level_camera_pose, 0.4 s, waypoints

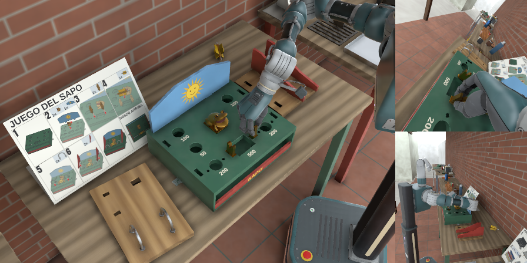R 160 1005 846, 0 100 0, -76 0 -65, 7, tips 15 34 125, 24 56 126, 5 56 125, -10 43 56, -22 41 51. Base. Camera 1152, -1 77 64, 100 1 0
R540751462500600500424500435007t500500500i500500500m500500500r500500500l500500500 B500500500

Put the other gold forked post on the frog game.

R540754462500600500424500435000t502519494i498490496m500492497
